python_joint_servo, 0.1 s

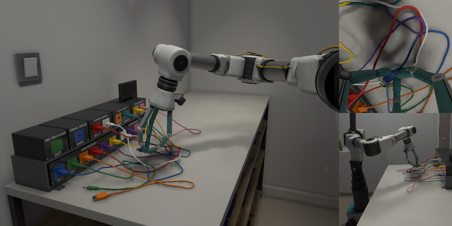R joints 91 56 -76 109 -100 85 109, 575 -175 64, 29 11 -95, -54 84 -7, 9, tips 0 -17 199, 6 4 197, -6 6 198. Torso joints 247. Base. Camera 199 548 393, 37 -89 -25, -93 -38 -1
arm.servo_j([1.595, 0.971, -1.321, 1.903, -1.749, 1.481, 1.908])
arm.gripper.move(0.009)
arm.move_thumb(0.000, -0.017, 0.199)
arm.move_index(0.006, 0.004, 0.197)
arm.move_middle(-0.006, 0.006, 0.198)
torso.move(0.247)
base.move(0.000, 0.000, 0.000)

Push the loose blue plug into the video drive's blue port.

arm.servo_j([1.628, 0.878, -1.321, 1.823, -1.715, 1.491, 1.808])
arm.gripper.move(0.000)
arm.move_thumb(0.000, -0.009, 0.196)
arm.move_index(-0.001, 0.000, 0.195)
arm.move_middle(0.002, -0.002, 0.194)
